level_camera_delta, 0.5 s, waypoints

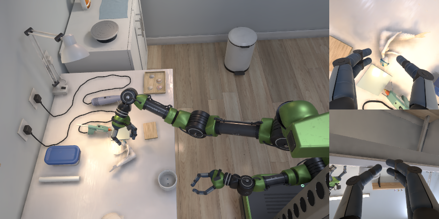R 67 1325 456, -93 27 -23, 30 24 -92, 9, tips 0 -14 145, 12 12 146, -12 12 146. L -265 1214 669, 7 94 -35, -81 -15 -56, 55, tips 0 37 146, 12 -36 147, -12 -36 146. Camera 2061, -5 82 57, 100 6 0

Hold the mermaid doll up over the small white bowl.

R500500500500500500499t500500500i500500501m500500501 L505559477500499501499t500500500i500500500m500500500
